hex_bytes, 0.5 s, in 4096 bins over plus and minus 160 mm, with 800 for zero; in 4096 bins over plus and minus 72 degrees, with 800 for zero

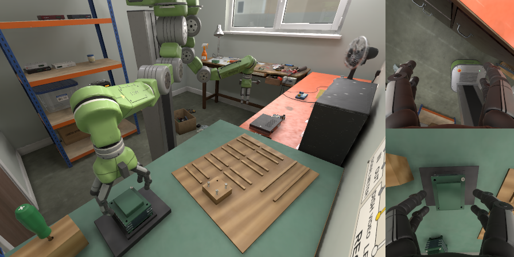R -192 403 315, -1 100 1, 69 0 72, 90, tips 19 -53 147, 18 53 147, -18 53 147, -18 -53 146. L 364 532 1238, 0 100 0, -21 0 -98, 126, tips 18 74 147, 18 -74 147, -18 -74 147, -18 74 147. Base. Camera 1378, -2 54 84, 100 3 0

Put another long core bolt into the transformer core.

76597179F80080275175E8008928018007688018007678028008A97FB800800800800800800000800800800800800800800800800800800800800800800
